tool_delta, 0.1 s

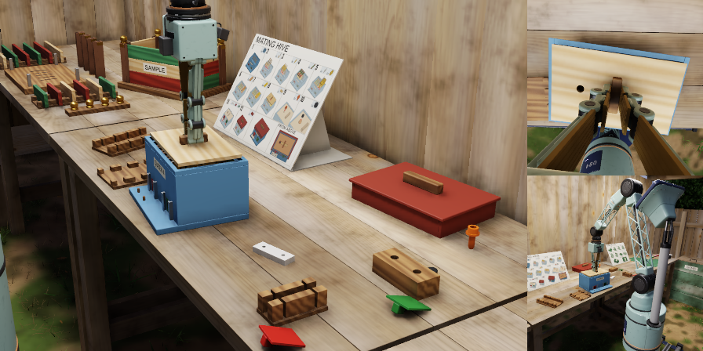R -152 464 1443, 0 100 0, 39 0 -92, 15. Base. Camera 634, 0 37 93, 100 0 0

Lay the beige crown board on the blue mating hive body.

R500500505500500500493 B500500500
